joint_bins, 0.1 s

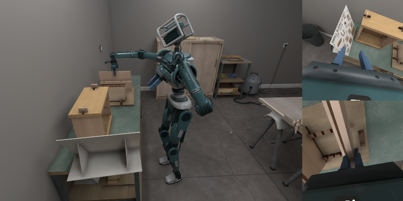R joints 82 62 -81 57 84 -89 4, 509 -547 205, 0 -2 -100, -16 -99 2, 12. L joints 2 73 57 135 90 -107 31, 327 395 463, 72 0 -70, -1 -100 -1, 42. Torso joints 503. Base. Camera 522 1214 840, -20 -85 -49, -97 23 0

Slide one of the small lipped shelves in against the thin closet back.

141 127 118 126 132 123 128 0 128 128 128 128 128 128 128 97 128 128 128 128
